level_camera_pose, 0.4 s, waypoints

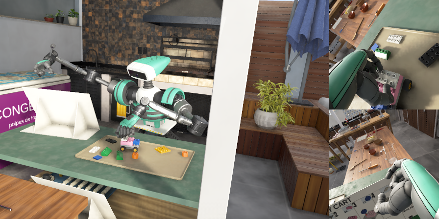R -708 230 1537, 57 57 -59, -72 1 -69, 22, tips 16 21 106, 17 73 107, 6 44 74, -10 40 66, -22 39 59. L -177 506 1274, -1 100 0, 74 0 68, 22, tips 17 -21 106, 17 -73 108, 7 -43 75, -10 -41 66, -22 -40 59. Base. Camera 568, 2 25 97, 100 -7 0
R323557634557557441428501431022t500500500i500500500m500500500r500500500l500500500 L456627569499600500574500568022t500500500i500500500m500500500r500500500l500500500 B500500500

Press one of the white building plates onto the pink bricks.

R323557634557557441427501431023l500500499 L456627569500600500573500568015t500495500i500505500r500500499l500500499
